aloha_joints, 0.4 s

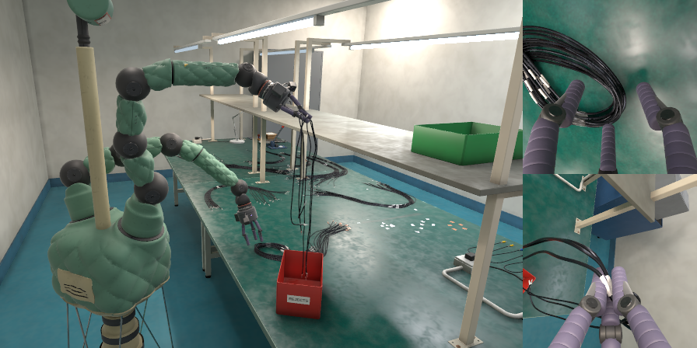R joints 46 -32 13 96 -58 46 140, 195 -685 654, 9 -84 -53, 15 -51 85, 6. L joints -46 82 3 62 4 35 95, 433 -402 66, -5 -35 -94, -79 59 -18, 57. Torso joints 236. Camera -936 -1028 807, 88 39 -28, 41 -91 2
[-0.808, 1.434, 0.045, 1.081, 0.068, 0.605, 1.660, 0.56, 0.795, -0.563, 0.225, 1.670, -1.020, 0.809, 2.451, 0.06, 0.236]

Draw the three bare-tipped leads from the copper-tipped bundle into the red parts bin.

[-0.818, 1.139, 0.116, 1.386, 0.077, 0.535, 1.657, 0.79, 0.934, -0.480, 0.196, 1.807, -0.852, 0.695, 2.387, 0.00, 0.236]
